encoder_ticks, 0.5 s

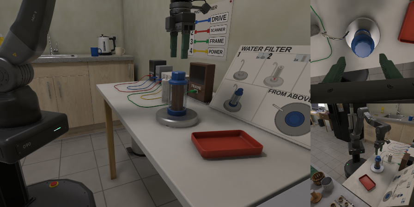R joints -23 39 55 0 86 166, 625 174 1004, 0 0 -100, 61 -79 0, 68. Torso joints 358. Camera 737 -453 1033, -28 91 -31, 95 30 1
1782,2490,2678,2048,3023,3935,68,358

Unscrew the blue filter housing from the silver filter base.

1782,2523,2742,2048,2930,3959,57,358
